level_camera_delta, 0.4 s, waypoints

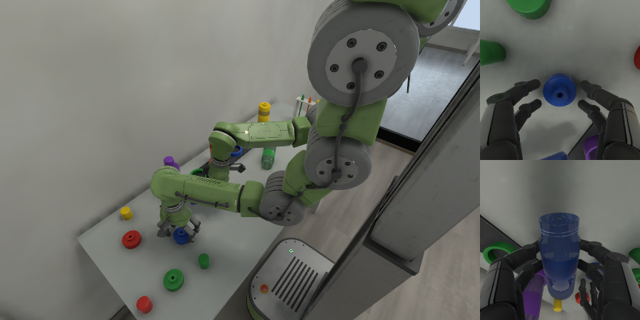R -78 675 540, -17 99 -4, 21 0 -98, 49, tips 18 -32 146, 18 33 146, -18 33 146, -18 -33 146. L -182 724 410, 0 100 0, -96 0 29, 61, tips 18 39 147, 18 -39 146, -18 -39 146, -18 39 147. Base. Camera 1507, 2 69 73, 100 -2 0

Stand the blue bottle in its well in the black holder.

R500500500500500500486t500527491i500461484m500460484r500540484 L501514500500500501501i500500500m500500500r500500500 B500500500
